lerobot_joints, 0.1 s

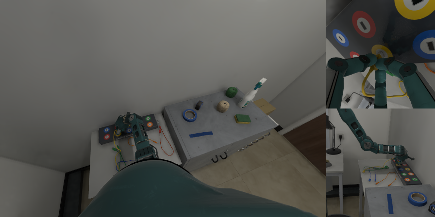R joints -8 25 59 56 -51 139, 558 212 75, -4 51 -86, -82 -52 -26, 5, tips 0 -16 151, 0 0 150, -13 8 151. Torso joints 773. Base. Camera 102 -18 860, 59 -14 -79, -23 -97 0
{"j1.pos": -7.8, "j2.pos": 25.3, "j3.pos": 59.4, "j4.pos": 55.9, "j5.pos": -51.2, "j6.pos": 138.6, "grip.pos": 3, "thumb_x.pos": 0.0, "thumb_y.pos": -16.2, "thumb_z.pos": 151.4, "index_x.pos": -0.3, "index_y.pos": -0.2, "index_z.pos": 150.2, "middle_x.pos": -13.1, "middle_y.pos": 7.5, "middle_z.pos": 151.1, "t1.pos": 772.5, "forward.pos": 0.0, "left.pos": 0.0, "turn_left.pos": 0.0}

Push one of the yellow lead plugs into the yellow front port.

{"j1.pos": -8.0, "j2.pos": 25.8, "j3.pos": 57.0, "j4.pos": 57.0, "j5.pos": -50.0, "j6.pos": 136.7, "grip.pos": 0, "thumb_x.pos": 0.0, "thumb_y.pos": -3.2, "thumb_z.pos": 144.4, "index_x.pos": -15.3, "index_y.pos": -7.2, "index_z.pos": 139.2, "middle_x.pos": 3.9, "middle_y.pos": -3.5, "middle_z.pos": 140.1, "t1.pos": 772.4, "forward.pos": 0.2, "left.pos": 0.0, "turn_left.pos": 0.0}
